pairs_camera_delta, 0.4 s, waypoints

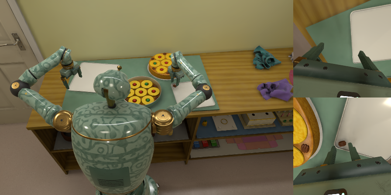R 198 -106 1462, 3 68 73, 65 54 -53, 39. L -461 -104 1325, 1 67 74, 48 -66 58, 110. Base. Camera 1078, -2 -67 -75

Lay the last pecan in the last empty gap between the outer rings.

R: position x=+0 y=+16 z=+15 rotation rx=-0.4 ry=-3.3 rz=-3.2 grip=-6 | L: position x=+0 y=+0 z=+0 rotation rx=+0.1 ry=+0.0 rz=+0.0 | base forward=+0 left=+0 turn_left=+0.0
